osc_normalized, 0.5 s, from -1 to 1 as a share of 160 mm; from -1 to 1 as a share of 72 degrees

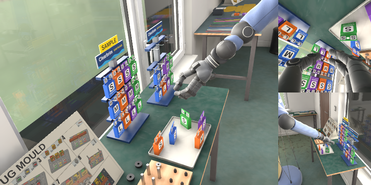R 758 -286 166, 63 41 -66, -68 71 -20, 22, tips 0 -23 176, 15 22 178, -15 22 178. Base. Camera 325 494 692, 56 -65 -50, -80 -59 -13

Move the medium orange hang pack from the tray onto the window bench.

[-0.495, 0.381, -0.032, -0.271, 0.243, 0.315, 0.75, 0.000, 0.005, -0.004, 0.000, -0.001, -0.004, 0.000, -0.001, -0.004, 0.000, 0.000, 0.000]
